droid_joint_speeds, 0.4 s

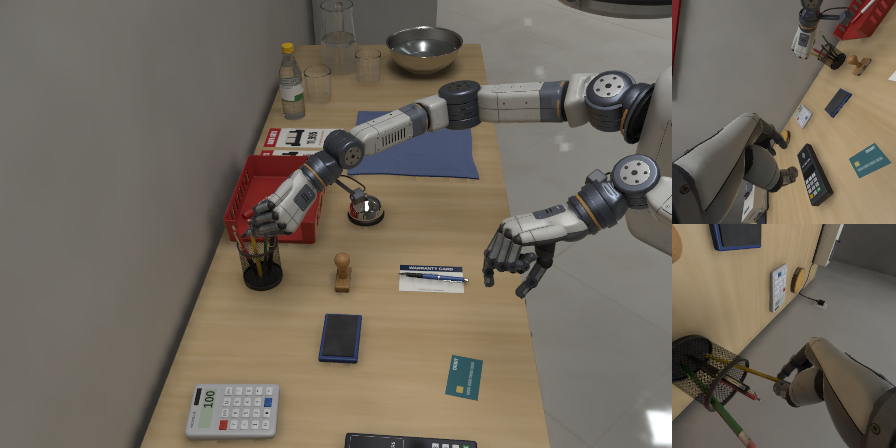R joints 59 66 -57 63 78 -24 -81, 612 -525 164, 60 -66 -45, 69 72 -13, 0, tips 15 37 125, 16 55 126, 7 44 65, -10 41 58, -22 41 53. L joints 94 21 -84 116 44 -73 44, 453 -77 242, 47 5 -88, -59 77 -26, 19, tips 15 -23 125, 15 -70 126, 6 -44 74, -10 -40 66, -21 -39 60. Torso joints 646. Camera 1027 299 888, -46 -63 -63, -78 63 -5

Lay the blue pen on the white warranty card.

[0.00, -0.03, 0.00, -0.05, 0.03, -0.02, -0.05, 1.00, 0.000, 0.000, 0.000, 0.000, 0.000, 0.000, 0.000, 0.000, 0.000, 0.000, 0.000, 0.000, 0.000, 0.000, 0.000, 0.00, 0.00, 0.00, 0.00, 0.00, 0.00, 0.00, 0.80, 0.000, 0.000, 0.000, 0.000, 0.000, 0.000, 0.000, 0.000, 0.000, 0.000, 0.000, 0.000, 0.000, 0.000, 0.000, 0.000]
